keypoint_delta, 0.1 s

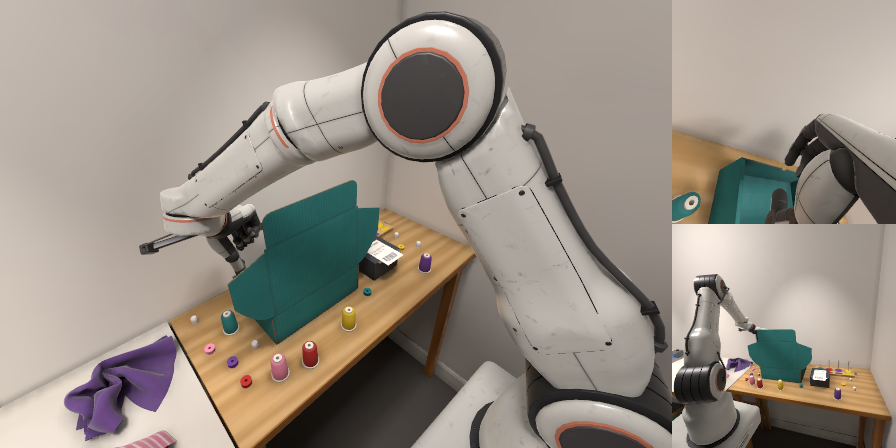R -241 477 603, 21 96 18, -27 -12 96, 24, tips 24 35 155, 24 98 157, 9 62 105, -14 57 94, -30 55 85. Base. Camera 675, -1 53 85, 100 1 0

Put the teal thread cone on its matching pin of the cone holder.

R469545474523494498509498503t500500500i500500500m500500500r500501500l500500500 B500500500
